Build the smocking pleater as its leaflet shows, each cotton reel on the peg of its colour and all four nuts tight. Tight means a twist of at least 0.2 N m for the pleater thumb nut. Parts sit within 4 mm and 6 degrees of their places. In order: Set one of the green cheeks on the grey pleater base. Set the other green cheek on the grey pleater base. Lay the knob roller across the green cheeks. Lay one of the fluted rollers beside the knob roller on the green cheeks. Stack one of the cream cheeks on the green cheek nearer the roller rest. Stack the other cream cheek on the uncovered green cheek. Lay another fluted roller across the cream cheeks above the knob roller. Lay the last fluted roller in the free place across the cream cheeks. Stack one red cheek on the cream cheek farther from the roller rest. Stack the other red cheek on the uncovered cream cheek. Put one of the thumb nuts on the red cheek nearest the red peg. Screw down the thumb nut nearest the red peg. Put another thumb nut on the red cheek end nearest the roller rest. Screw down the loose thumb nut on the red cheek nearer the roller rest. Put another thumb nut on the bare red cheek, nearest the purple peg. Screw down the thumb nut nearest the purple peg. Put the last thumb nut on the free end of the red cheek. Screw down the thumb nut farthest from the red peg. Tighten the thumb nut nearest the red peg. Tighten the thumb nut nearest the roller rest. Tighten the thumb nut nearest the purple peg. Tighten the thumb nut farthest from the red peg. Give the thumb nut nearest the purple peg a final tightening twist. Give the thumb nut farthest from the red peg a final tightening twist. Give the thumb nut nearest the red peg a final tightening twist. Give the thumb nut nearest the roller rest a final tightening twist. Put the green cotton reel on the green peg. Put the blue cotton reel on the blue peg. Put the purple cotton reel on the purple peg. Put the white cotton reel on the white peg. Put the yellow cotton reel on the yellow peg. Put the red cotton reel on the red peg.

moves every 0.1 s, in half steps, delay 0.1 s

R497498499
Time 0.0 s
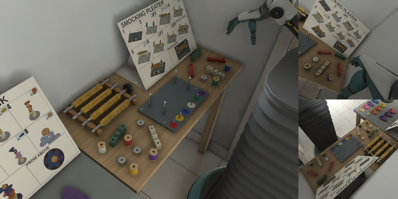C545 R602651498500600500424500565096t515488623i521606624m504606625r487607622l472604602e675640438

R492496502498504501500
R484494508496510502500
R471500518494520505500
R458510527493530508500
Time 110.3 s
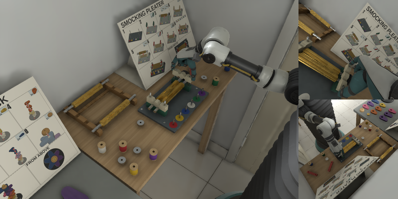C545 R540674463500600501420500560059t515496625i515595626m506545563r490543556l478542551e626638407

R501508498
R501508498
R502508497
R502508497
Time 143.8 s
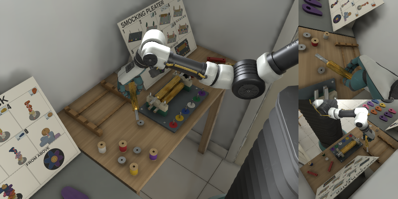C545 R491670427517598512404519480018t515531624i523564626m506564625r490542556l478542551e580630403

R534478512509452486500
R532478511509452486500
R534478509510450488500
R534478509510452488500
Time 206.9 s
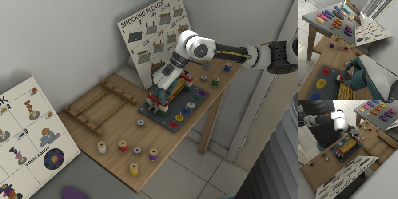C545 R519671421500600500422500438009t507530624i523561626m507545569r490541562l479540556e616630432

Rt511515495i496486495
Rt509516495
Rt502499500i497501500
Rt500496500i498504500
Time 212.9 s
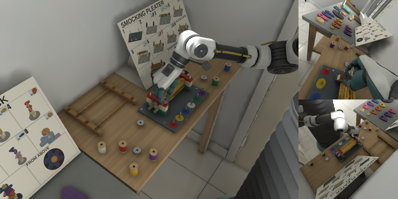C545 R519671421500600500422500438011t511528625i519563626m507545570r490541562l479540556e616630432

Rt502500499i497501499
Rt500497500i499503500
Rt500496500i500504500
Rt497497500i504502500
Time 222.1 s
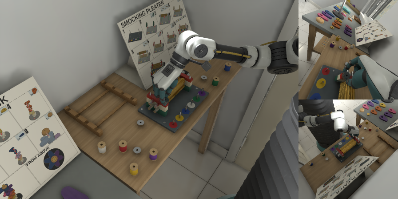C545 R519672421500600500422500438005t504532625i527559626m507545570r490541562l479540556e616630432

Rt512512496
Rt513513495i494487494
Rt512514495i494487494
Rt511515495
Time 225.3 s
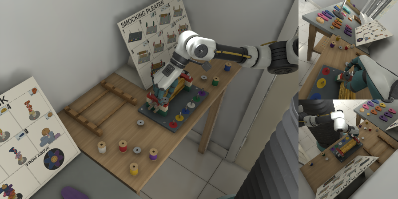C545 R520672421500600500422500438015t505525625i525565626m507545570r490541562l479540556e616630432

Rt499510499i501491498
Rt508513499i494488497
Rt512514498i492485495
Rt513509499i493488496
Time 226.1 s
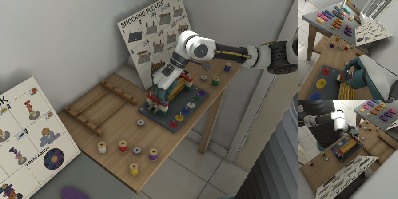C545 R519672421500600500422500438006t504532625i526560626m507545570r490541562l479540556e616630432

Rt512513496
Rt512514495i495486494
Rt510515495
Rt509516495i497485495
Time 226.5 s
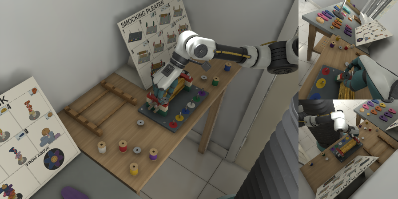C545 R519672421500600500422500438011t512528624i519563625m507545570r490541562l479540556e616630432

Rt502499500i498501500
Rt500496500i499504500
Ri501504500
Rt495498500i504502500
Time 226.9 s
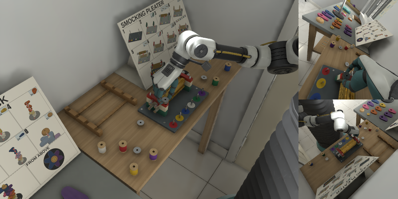C545 R520672421500600500422500438015t514525624i516566625m507545570r490541562l479540556e616630432

Rt489501500i510499500
Rt485506500i513495500
Rt488508500i512493500
Rt496509499i505492499
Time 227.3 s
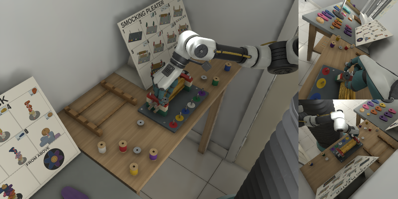C545 R520672421500600500422500438013t501527625i528564626m507545570r490541562l479540556e616630432

Rt506512499i497488498
R500498497t511514498i492485496
Rt513509499i492488496
hold
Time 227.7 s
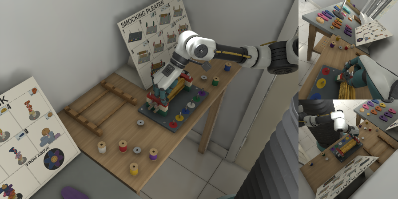C545 R520672421500600500422500438001t501535624i529557626m507545570r490541562l479540556e616630432

Rt513509499
Rt513510498i494489495
Rt513511496i494488494
Rt513512496i493488494
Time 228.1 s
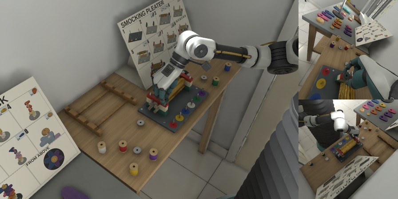C545 R519672421500600500422500438007t505531625i526560626m507545570r490541562l479540556e616630432

R502498499t512514495i494487494
Rt511515495
Rt509516495i497485495
Rt503500500i497500500
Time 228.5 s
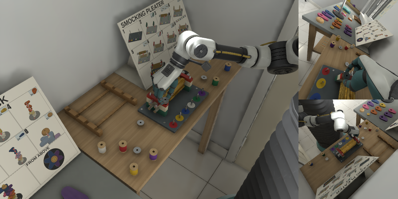C545 R519672421500600500422500438011t512528624i518563625m507545570r490541562l479540556e616630432

Rt501497500i498503500
Rt500496500i500504500
Rt498497499i503503499
Rt492500500i508500500
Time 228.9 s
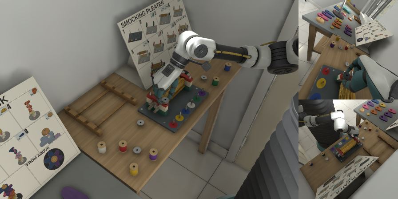C545 R520672421500600500422500438016t514524624i515566625m507545570r490541562l479540556e616630432

Rt487504500i513496500
Rt486508500i513493500
Rt492509500i507492500
Rt501511499i499490498
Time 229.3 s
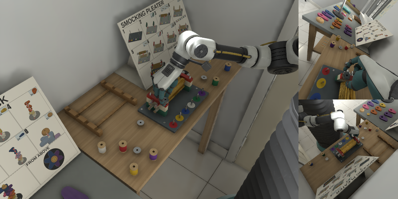C545 R520672421500600500422500438010t500529624i530562625m507545570r490541562l479540556e616630432

Rt509513499i493487497
Rt512514498i492485495
Rt513508499i493488496
Rt513508499
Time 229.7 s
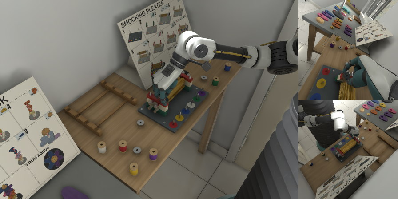C545 R520672421500600500422500438001t501535624i529558626m507545570r490541562l479540556e616630432

Rt513509498i493489495
Rt513510497
Rt513512496i494488494
Ri494487494
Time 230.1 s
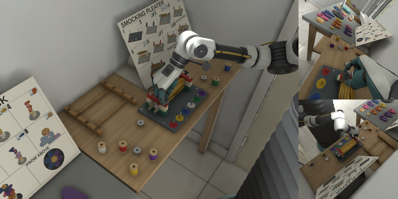C545 R519672421500600500422500438008t506530625i525561626m507545570r490541562l479540556e616630432

Rt511514495i494486494
Rt511515495
Ri499485495
Rt502499500i499501500
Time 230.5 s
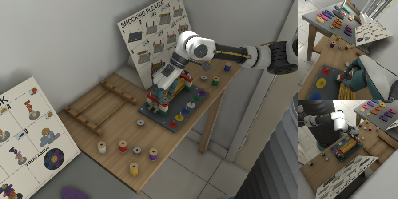C545 R519672421500600500422500438011t514528624i516563625m507545570r490541562l479540556e616630432

Rt500496500i500504500
Rt498496500i500504500
Rt494498500i505502500
Rt488502500i511498500
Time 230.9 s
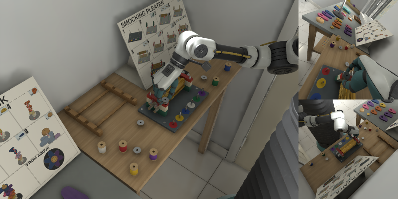C545 R520672421500600500422500438017t514524624i516567625m507545570r490541562l479540556e616630432

Rt486506500i514494500
Rt489508499i510492499
Rt498510499i503491499
Rt506513499i495488497
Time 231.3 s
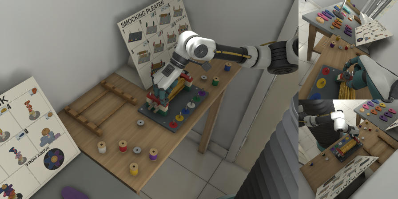C545 R520672421500600500422500438008t499530624i531560625m507545570r490541562l479540556e616630432

Rt512514499i492486496
Rt513509499i493488496
Rt513508499
Rt513509498i494488495
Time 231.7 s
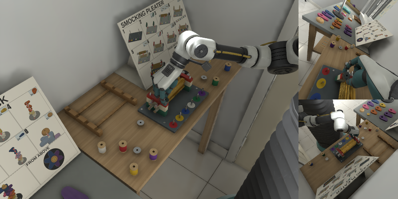C545 R519672421500600500422500438003t502534624i528558626m507545570r490541562l479540556e616630432

Ri493488495
Rt512511496i492488494
Rt513512496i493487494
Ri494486494
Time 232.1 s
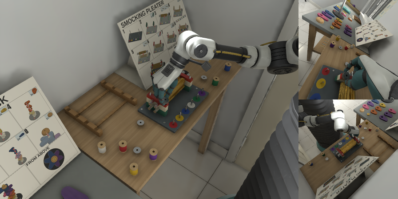C545 R519672421500600500422500438009t507530624i523561626m507545570r490541562l479540556e616630432

Rt511515495
Ri498485495
Rt502500500i497501500
Rt501497500i499504500
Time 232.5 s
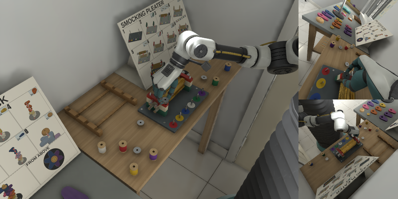C545 R519672421500600500422500438012t514528624i516563626m507545570r490541562l479540556e616630432

Rt500496500i500504500
Rt497497499i504503499
Rt491500500i509500500
Rt486505500i513495500
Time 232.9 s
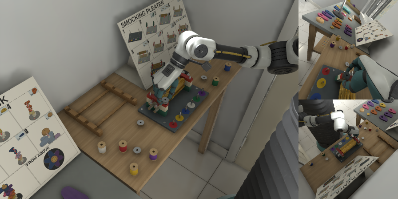C545 R520672421500600500422500438018t512524624i518567625m507545570r490541562l479540556e616630432

Rt486508500i512492500
Rt494509499i506492499
Rt503511499i498490498
Rt511514498i493486496
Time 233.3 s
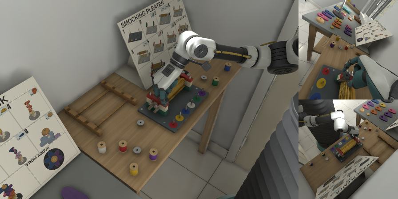C545 R520672421500600500422500438005t499532624i531559625m507545570r490541562l479540556e616630432

Rt512513498i492485495
Rt513508499i493488496
hold
Rt513509498i493488495
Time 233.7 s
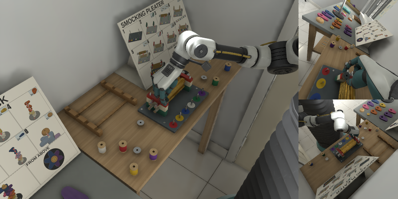C545 R519672421500600500422499438003t502534624i528558626m507545570r490541562l479540556e616630432

Rt513510497i493488494
Rt513512496i493488494
Rt513513496i494487494
Ri495486495
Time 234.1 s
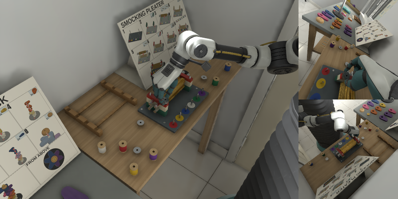C545 R519672421500600500422500438009t508529624i523562626m507545570r490541562l479540556e616630432

Rt510515495i496485495
Rt509516495
Rt502498500i498502500
Rt500495500i500505500
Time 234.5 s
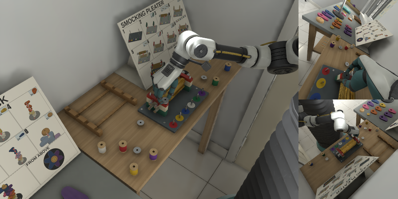C545 R519672421500600500422500438012t515528624i515563626m507545570r490541562l479540556e616630432

Rt498496500i502504500
Rt493499500i507501500
Rt487503500i511497500
Rt485507500i513493500
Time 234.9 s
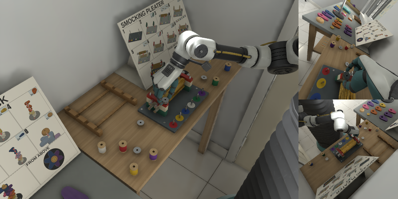C545 R520672421500600500422500438017t510524625i520567626m507545570r490541562l479540556e616630432

Rt491508499i509492499
Rt500510499i502491498
Rt508513499i494487497
Rt511514498i491485495
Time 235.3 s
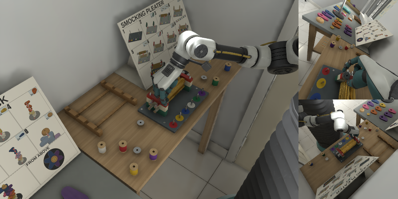C545 R520672421500600500422500438003t500534624i531558625m507545570r490541562l479540556e616630432

Rt513509499i493488496
Ri494489496
Rt513509498i494489495
Rt512510498i493488495
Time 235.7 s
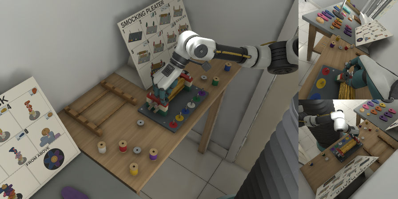C545 R519672421500600500422499438005t503532625i528559626m507545570r490541562l479540556e616630432

Rt512511496i493488494
Rt512513496i494487494
Rt512514495i495486494
hold
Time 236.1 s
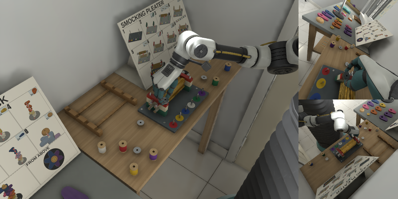C545 R519672421500600500422500438010t510529625i520562626m507545570r490541562l479540556e616630432

Rt509516495i498485495
Rt502499500i498501500
Rt500496500i499504500
Ri501504500
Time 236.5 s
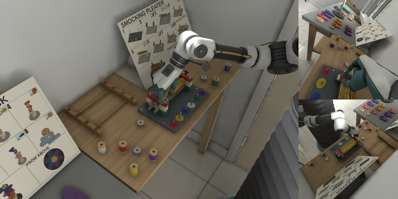C545 R519672421500600500422500438013t515526625i515564626m507545570r490541562l479540556e616630432

Rt495498500i504502500
R500498497t489501500i510499500
Rt485505500i513495500
Rt487508500i512493500
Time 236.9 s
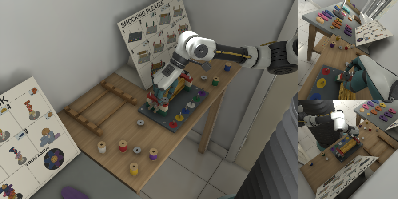C545 R520672421500600500422500438016t507524625i523566626m507545570r490541562l479540556e616630432

Rt496509499i505492499
Rt506512499i497488498
Rt512515498i492485496
Rt513509499i492488496
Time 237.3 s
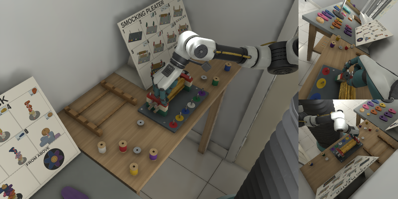C545 R520672421500600500422500438002t500535624i530557625m507545570r490541562l479540556e616630432

Rt513508499
hold
Rt512511498i494489495
Rt512512496i493488494
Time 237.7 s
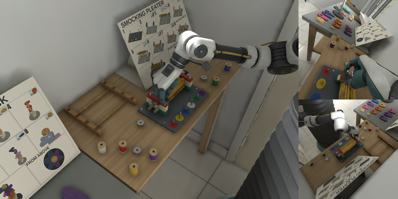C545 R519672421500600500422500438005t504532625i527559626m507545570r490541562l479540556e616630432

Rt513512496
Rt513514495i495487494
Ri496486495
Rt509516495
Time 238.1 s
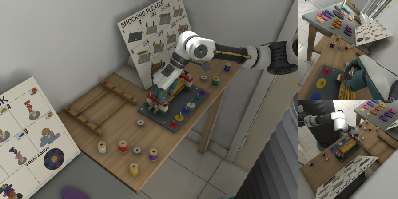C545 R519672421500600500422500438011t511528625i519563626m507545570r490541562l479540556e616630432

Rt502500500i497500500
Rt501498500i499503500
Rt500496499i500504499
Rt498497499i502503499
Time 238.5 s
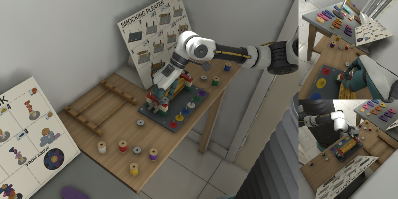C545 R520672421500600500422500438015t514526625i515565626m507545570r490541562l479540556e616630432

Rt492500500i508501500
Rt487504500i513496500
Rt486508500i513493500
Rt492508500i507492500
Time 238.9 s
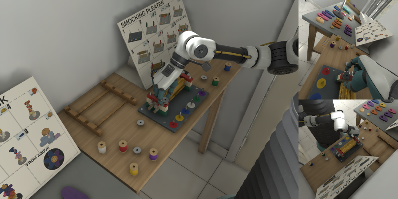C545 R520672421500600500422500438014t504526624i526565625m507545570r490541562l479540556e616630432

Rt501510500i499490499
Rt509513499i493486497
Rt512514498i492485495
Rt513508499i493489496
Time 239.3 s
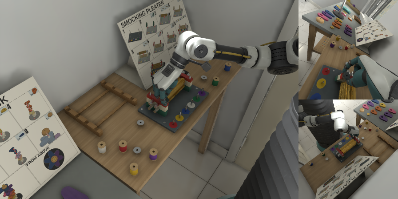C545 R520672421500600500422500438002t500535624i529558626m507545570r490541562l479540556e616630432

hold
Rt514509498i494489495
R502498499502500499500t513510497i494488494
Rt513512496i494488494
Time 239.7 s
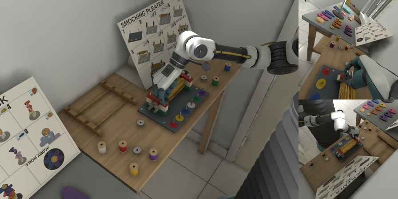C545 R519672421500600500422500438006t504532625i526560626m507545570r490541562l479540556e616630432

Rt512513495i494487494
Rt511514495
Rt511515495i497485495
hold
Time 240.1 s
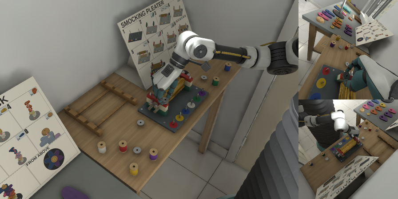C545 R519672421500600500422500438011t512528624i519563625m507545570r490541562l479540556e616630432

Rt502499500i497502500
Rt500496500i499504500
Rt498496500i500504500
Rt494498500i505502500
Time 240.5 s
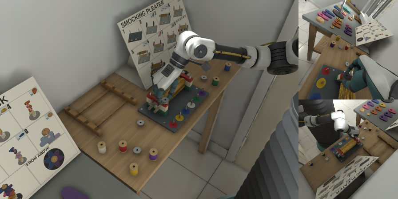C545 R519672421500600500422500438015t514525624i515566625m507545570r490541562l479540556e616630432

Rt488502500i511498500
Rt486506500i514494500
Rt489508500i510492500
Rt498510500i503491499
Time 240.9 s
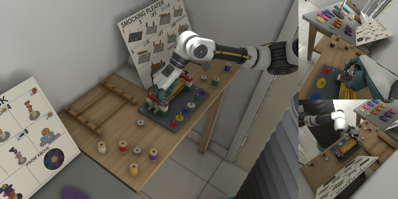C545 R519672421500600500422500438012t501527625i529563626m507545570r490541562l479540556e616630432

Rt507513499i496488497
Rt512515498i492485495
Rt513509499i493488496
Ri493489496
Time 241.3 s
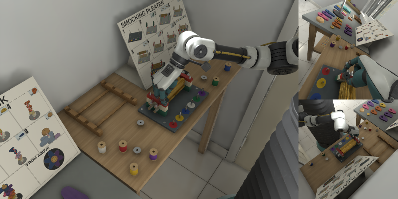C545 R519672421500600500422500438001t501535624i529558625m507545570r490541562l479540556e616630432

Rt513508498i493488495
Rt513510497
Rt513511496i493488494
Rt513512496
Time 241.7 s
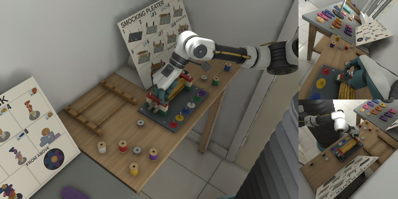C545 R519672421500600500422500438006t505531624i526560626m507545570r490541562l479540556e616630432

Rt513513496i494486494
R503496498i496486495
Rt510516495
Rt503500500i497501500
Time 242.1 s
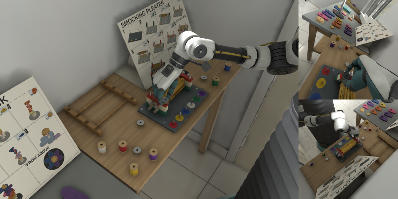C545 R519672421500600500422500438011t512528625i517563626m507545570r490541562l479540556e616630432

Rt502497500i499503500
Rt501496499i499504499
Rt497497499i503503499
Rt491500500i509500500
